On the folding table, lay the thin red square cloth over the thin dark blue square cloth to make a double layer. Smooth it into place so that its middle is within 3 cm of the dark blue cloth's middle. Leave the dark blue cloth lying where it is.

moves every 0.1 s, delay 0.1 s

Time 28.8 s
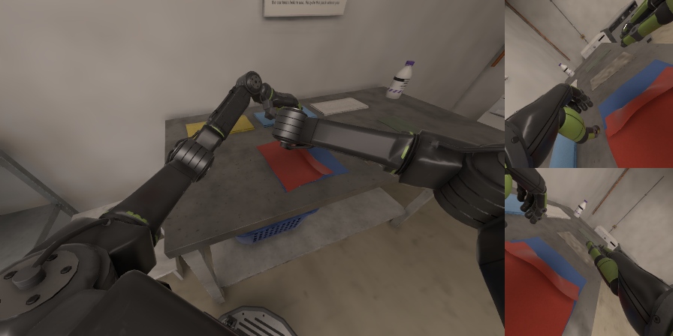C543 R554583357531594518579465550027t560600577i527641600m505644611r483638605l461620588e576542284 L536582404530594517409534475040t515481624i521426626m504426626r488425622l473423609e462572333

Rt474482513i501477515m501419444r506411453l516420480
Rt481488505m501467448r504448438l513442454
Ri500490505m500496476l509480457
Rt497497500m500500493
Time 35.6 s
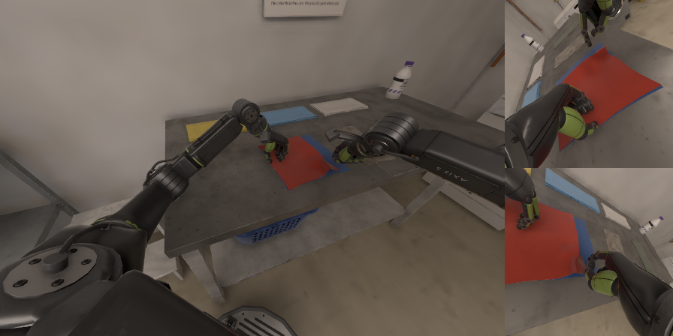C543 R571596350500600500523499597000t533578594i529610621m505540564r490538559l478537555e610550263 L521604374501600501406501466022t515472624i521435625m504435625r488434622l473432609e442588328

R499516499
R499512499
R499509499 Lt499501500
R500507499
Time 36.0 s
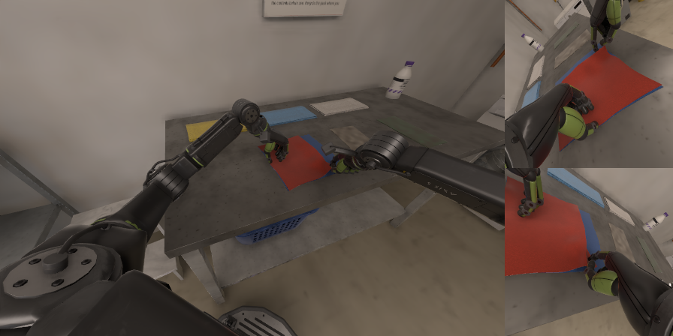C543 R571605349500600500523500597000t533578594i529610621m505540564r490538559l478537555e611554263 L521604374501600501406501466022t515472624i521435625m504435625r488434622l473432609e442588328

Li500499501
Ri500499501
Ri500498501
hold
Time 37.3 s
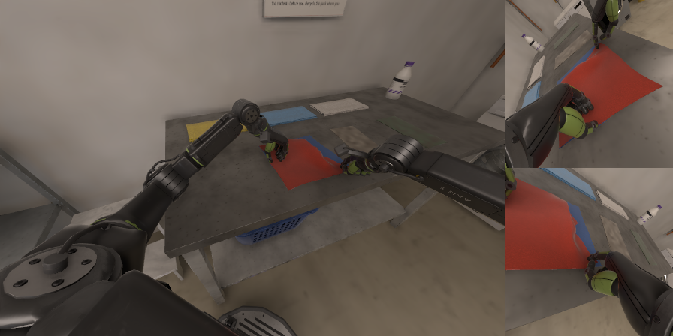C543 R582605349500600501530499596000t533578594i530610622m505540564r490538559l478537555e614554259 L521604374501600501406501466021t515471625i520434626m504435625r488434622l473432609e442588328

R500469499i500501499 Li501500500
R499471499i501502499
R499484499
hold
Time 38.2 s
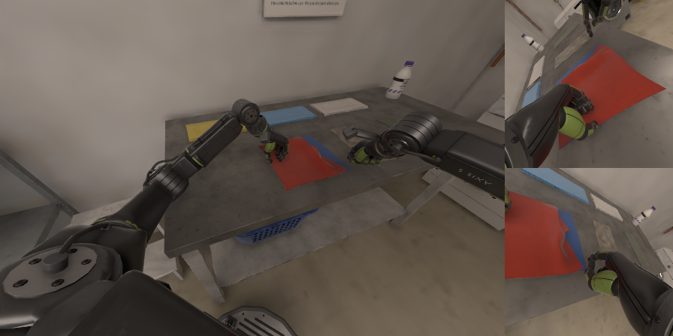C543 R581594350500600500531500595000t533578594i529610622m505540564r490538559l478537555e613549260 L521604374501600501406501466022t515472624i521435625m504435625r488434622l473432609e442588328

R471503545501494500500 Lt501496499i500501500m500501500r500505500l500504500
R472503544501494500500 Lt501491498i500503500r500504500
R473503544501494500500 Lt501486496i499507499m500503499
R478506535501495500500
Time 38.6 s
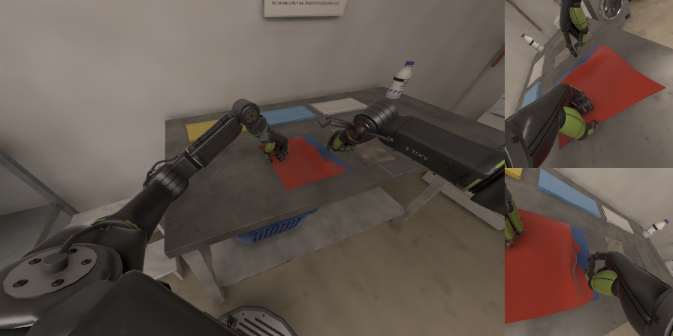C543 R570596368500600499522501598000t533578594i529610622m505540564r490538559l478537555e597550275 L521604374501600501406501466018t515468623i521435625m504436625r488438622l472436609e442588328

R488514517 Lt500495499i500503499m500502500r500501500l500502500
R498518503 Lt500502501r500502500
R502516498 Lt499506502i500498501m500500501
R501512498 Lt499506502m500499501r500502500l500501500
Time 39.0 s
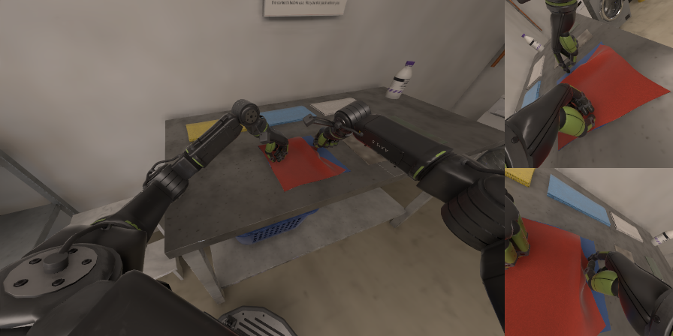C543 R565601378500600499517501598000t533578594i529610622m505540564r490538559l478537555e586554281 L521604374501600501406502466005t516459621i521440623m504439624r488439622l472438609e442588328

R500510499 Lt500505502i500497501
R500506499 Lt500504502l500501500
R501504498
Li500498501r500501500l500501500
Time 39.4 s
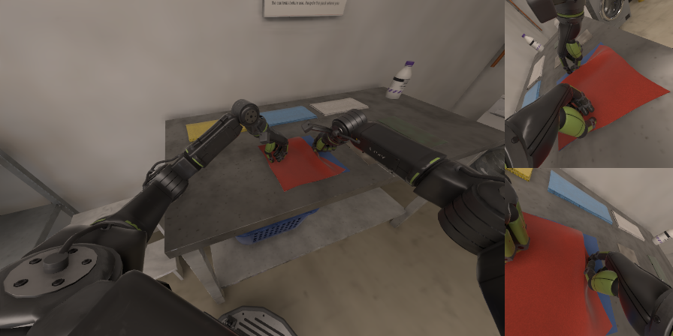C543 R564605378500600501518499598000t533578594i529610621m505540564r490538559l478537555e586556281 L521604374501600501406501466010t515464623i521439624m504439624r488441622l472439609e442588328

Lt500504501
Ll500501500
R503502500i500499500
R508502503499501500500
R513502505499502500500
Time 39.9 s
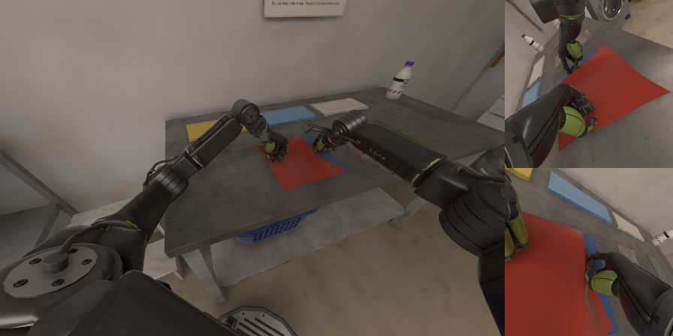C543 R565606379500600501517499598000t533578594i529610621m505540564r490538559l478537555e586556281 L521604374501600501406501466010t515464623i521439624m504438624r488442622l472440609e442588328

R515502505498503499500
R515502505498503499500
R516502505499503500500i497500500
R514498503
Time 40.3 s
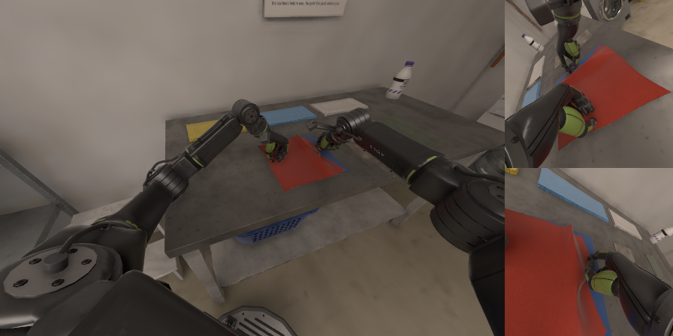C543 R570605382500600501520499598000t533578594i531610621m505540564r490538559l478537555e583556283 L521604374501600501406502466010t515464623i521439624m504438625r488442622l472440609e442588328

R507488501
R502477499499501500500i498500501
R500469498i500500501
R501472498i501500500
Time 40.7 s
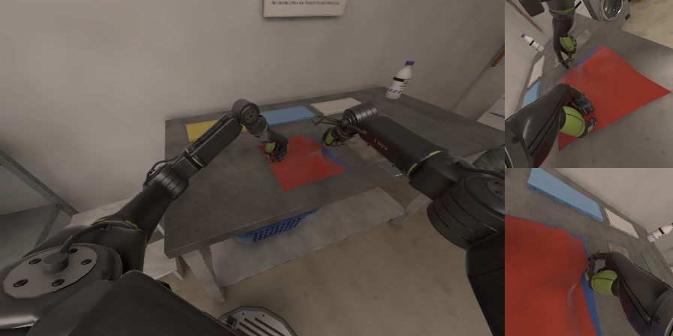C543 R573601383500600500522500598000t533578594i528610621m505540564r490538559l478537555e582554283 L521604374501600501406501466010t515464623i521440624m504438624r488442622l472440609e442588328

R500485498
hold
hold
hold
hold
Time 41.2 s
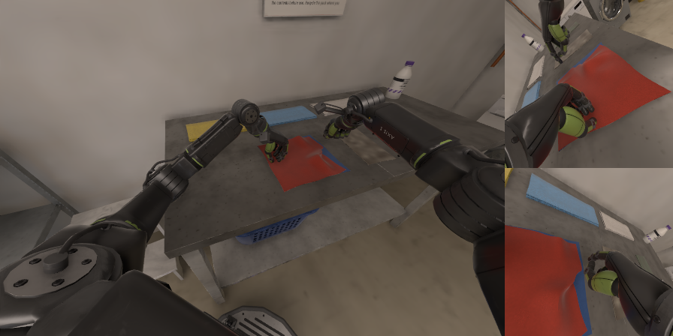C543 R573594382500600500522500598000t533578594i529610621m505540564r490538559l478537555e581550283 L521604374501600501406501466010t515464623i521439624m504438624r488442622l472440609e442588328

hold
R501499498
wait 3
R499500484
R496502470
R496503462
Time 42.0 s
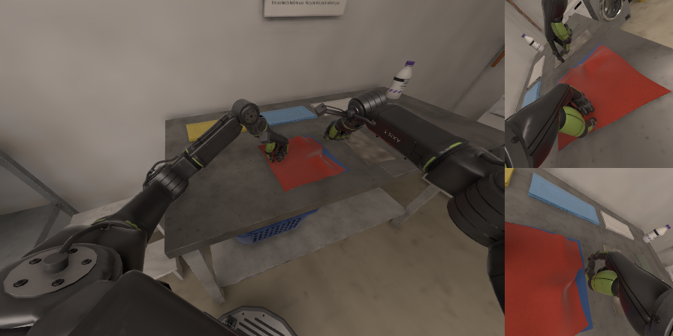C543 R573594378500600500522500598000t533578594i529610621m505540564r490538559l478537555e586550281 L521604374501600501406502466010t516464623i521439624m504438624r488442622l472440609e442588328

R494504456e537504476
R494507455e533506476
R496514472e518508486
R498520490e504508497
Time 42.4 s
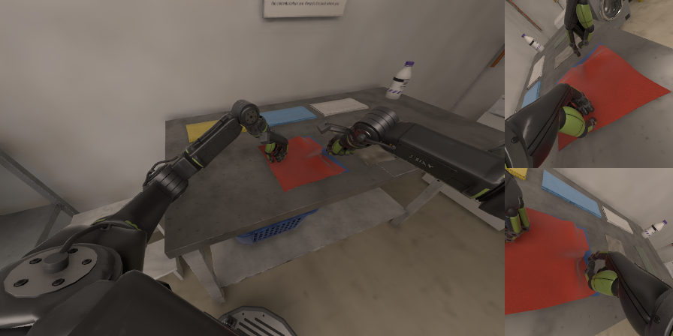C543 R570598361500600501522499597000t533578594i529610621m505540564r490538559l478537555e602551271 L521604374501600501406501466011t515464623i521439624m504438624r488442622l472440609e442589328

R499519498e499510502
R500513500e499508501
R500509500
R500508499
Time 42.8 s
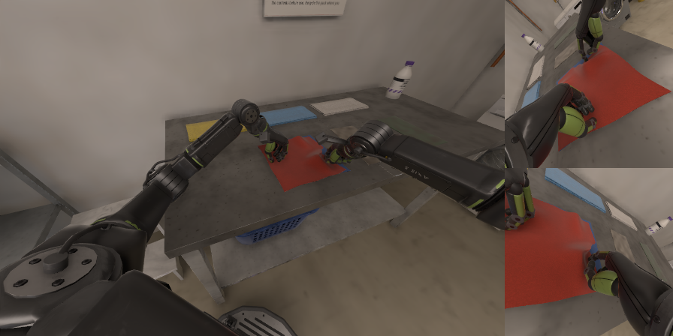C543 R570605360500600500522500598000t533578594i529610621m505540564r490538559l478537555e603554270 L521604374501600501406501466010t515464623i521439624m504438624r488442622l472440609e442588328

hold
R500503498
hold
Ri500498501
R501503499
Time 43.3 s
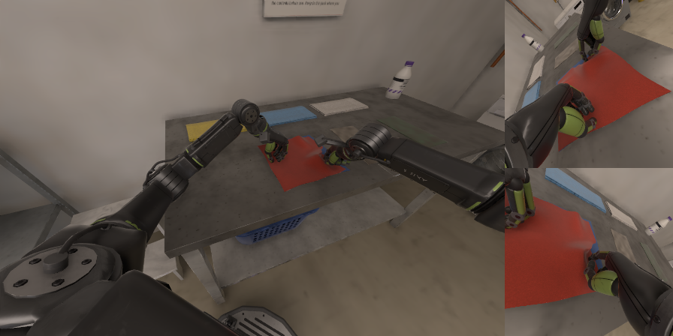C543 R570606361500600501522499598000t533578594i529611621m505540564r490538559l478537555e604555270 L521604374501600501406501466011t515464623i521439624m504438624r488442622l472440609e442588328

R507502498499501500500
R513502498498502500500
R517502498498503500500i500497501
R518502497499504500500
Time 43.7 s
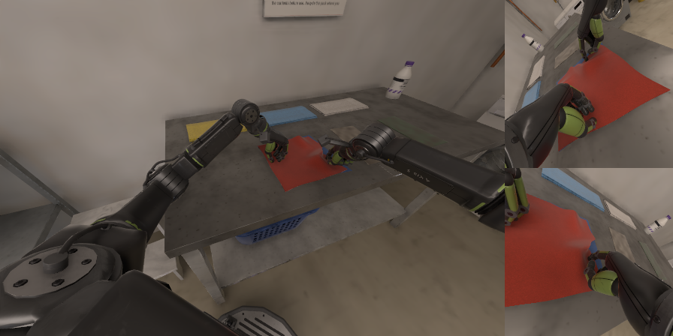C543 R573605361500600501523499597000t533578594i531611621m505540564r490538559l478537555e605555269 L521604374501600501406502466011t515464623i521439624m504438624r488442622l472440609e442588328

R518502497499504500500i497497502
R516500497498503499500
R511491497
R505481498i496497501
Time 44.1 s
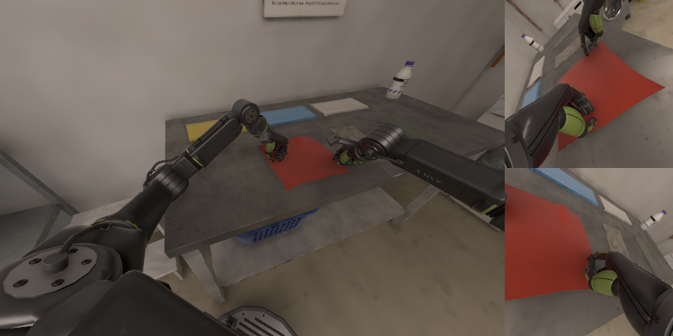C543 R580605360500600501527499596000t533578594i530610622m505540564r490538559l478537555e607555267 L521604374501600501406502466011t515464623i521439624m504438624r488442622l472440609e442588328

R500471499i499499500
R499470499i501502499
R500481499
R500493499
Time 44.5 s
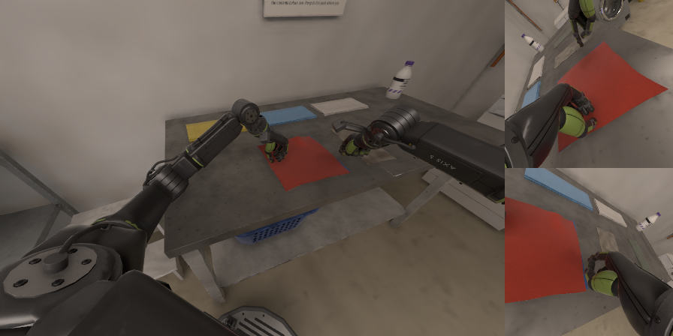C543 R580594360501600500528500596000t533578594i528609622m505540564r490538559l478537555e607550267 L521604374501600501406501466011t515465623i521439624m504438624r488442622l472440609e442588328

hold
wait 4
R500499500
hold
hold
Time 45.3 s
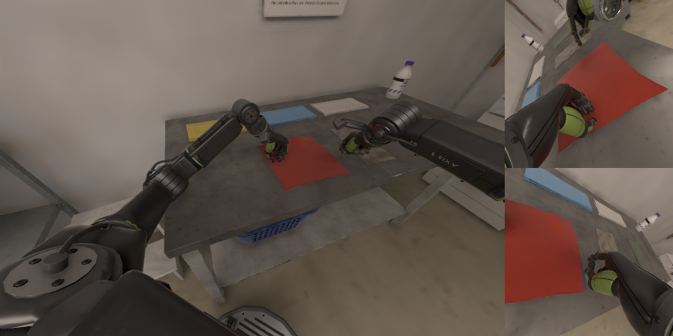C543 R580594360500600500528500596000t533578594i529610622m505540564r490538559l478537555e606549267 L521604374501600501406501466011t515465623i521439624m504438624r488442622l472440609e442588328

R499497499 L499499499
R499484497 L498486498
R499470495 L496471497
R499463492 L493462494500500500500t500505501i500497501m500497501r500492500l500492500
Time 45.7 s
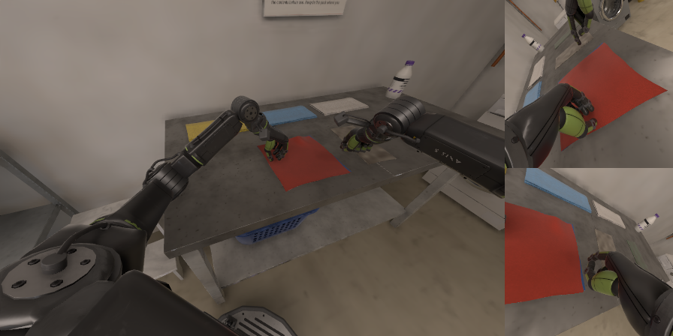C543 R580589359500600500528500596000t533578594i529610622m505540564r490538559l478537555e606548266 L520600374501600501406501466014t515467624i521438625m504438625r488442622l472440609e442587328

R498463488 L490461492
R497463484 L486463489
R497464479 L481465486m500499500
R495467473 L475468482
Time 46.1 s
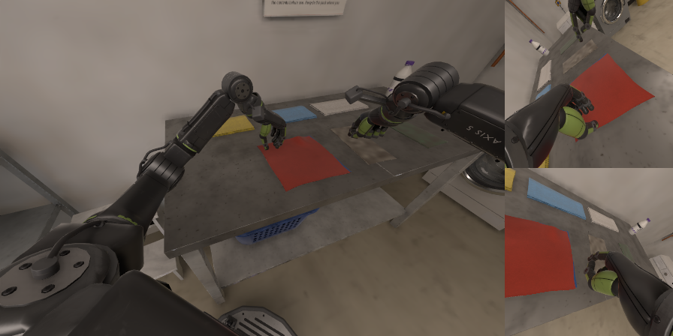C543 R579573354500600500528500596000t533578594i529610622m505540564r490538559l478537555e607540264 L515584370501600501406501466021t515471625i521435626m504435626r488434622l472432609e440581331

R494472467 L470471478
R493478462 L464477475
R493484461 L463484474
R496492475 L477492483
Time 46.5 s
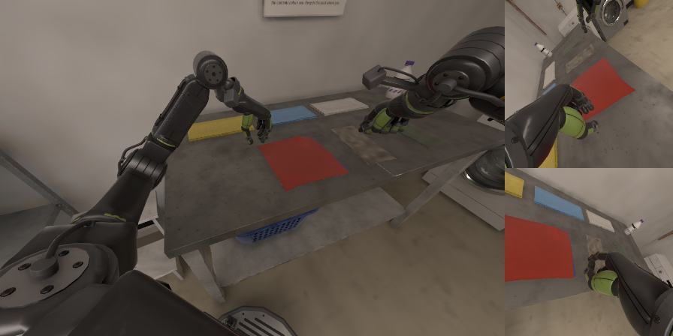C543 R576562339501600501528499596000t533578594i529610622m505540564r490538559l478537555e612534256 L501573360501600501406502466021t515471625i521435626m504435625r488434622l472432609e431577330

L493498494
R501500500
hold
hold
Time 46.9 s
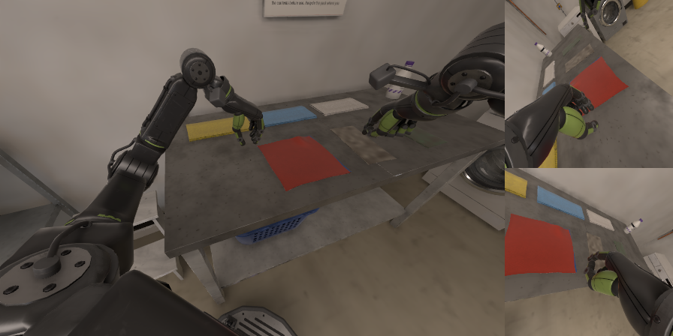C543 R575561335500600500528500596000t533578594i529610622m505540564r490538559l478537555e614533253 L497572358501600501406501467021t515471625i521435626m504435625r488434622l472432609e426577328

hold
R499498497
hold
hold
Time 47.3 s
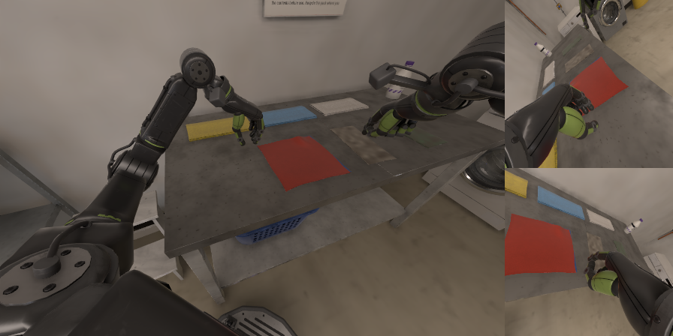C543 R575561335500600500528500596000t533578594i529610622m505540564r490538559l478537555e614533253 L497572358501600501406501467021t515471625i521435626m504435625r488434622l472432609e426577328

hold
hold
hold
hold
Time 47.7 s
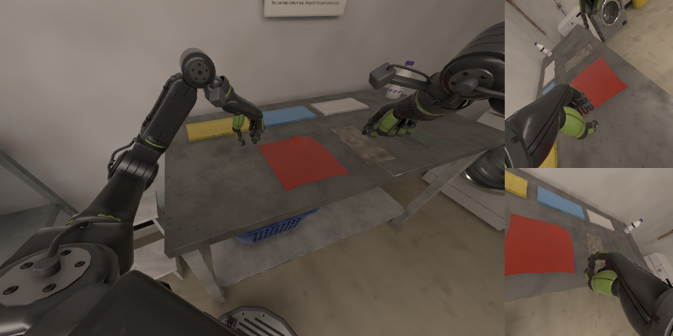C543 R575561335500600500528500596000t533578594i529610622m505540564r490538559l478537555e614533253 L497572358501600501406501467021t515471625i521435626m504435625r488434622l472432609e426577328

hold
hold
hold
hold
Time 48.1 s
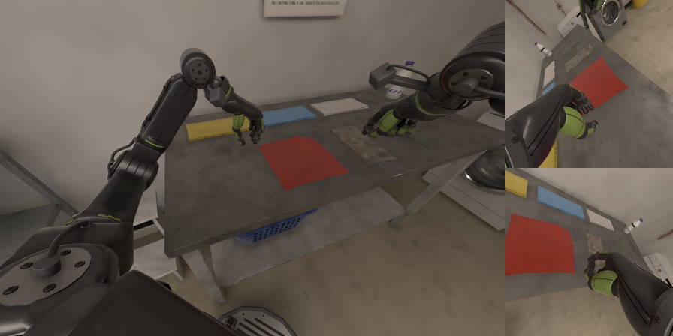C543 R575561335500600500528500596000t533578594i529610622m505540564r490538559l478537555e614533253 L497572358501600501406501467021t515471625i521435626m504435625r488434622l472432609e426577328

done
